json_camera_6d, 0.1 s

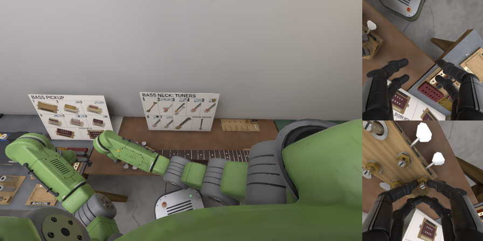R -334 191 743, -17 42 89, -62 66 -43, 14, tips 18 -15 145, 18 15 145, -18 4 146, -18 -6 146. L -492 225 636, 0 54 84, -78 53 -34, 55, tips 19 36 147, 18 -36 147, -18 -36 147, -18 35 147. Base. Head -16 57. Camera 791, 0 -54 -84
{"right": {"position": [-0.334, 0.191, 0.743], "rotation": [0.765, 0.625, -0.155, -0.623, 0.656, -0.427], "gripper": 0.014, "thumb": [0.018, -0.015, 0.145], "index": [0.018, 0.015, 0.145], "middle": [-0.018, 0.004, 0.146], "ring": [-0.018, -0.006, 0.146]}, "left": {"position": [-0.492, 0.225, 0.636], "rotation": [0.629, 0.651, -0.424, -0.777, 0.530, -0.340], "gripper": 0.055, "thumb": [0.019, 0.036, 0.147], "index": [0.018, -0.036, 0.147], "middle": [-0.018, -0.036, 0.147], "ring": [-0.018, 0.035, 0.147]}, "base": [0.000, 0.000, 0.000], "head": [-0.279, 0.995]}

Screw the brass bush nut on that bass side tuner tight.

{"right": {"position": [-0.333, 0.193, 0.746], "rotation": [0.762, 0.628, -0.156, -0.626, 0.654, -0.424], "gripper": 0.000, "thumb": [0.018, 0.009, 0.133], "index": [0.018, -0.020, 0.126], "middle": [-0.018, -0.031, 0.121], "ring": [-0.018, 0.028, 0.122]}, "left": {"position": [-0.492, 0.225, 0.636], "rotation": [0.629, 0.652, -0.424, -0.777, 0.530, -0.339], "gripper": 0.055, "thumb": [0.019, 0.036, 0.147], "index": [0.018, -0.035, 0.146], "middle": [-0.018, -0.036, 0.147], "ring": [-0.018, 0.035, 0.147]}, "base": [0.000, 0.000, 0.000], "head": [-0.279, 0.995]}
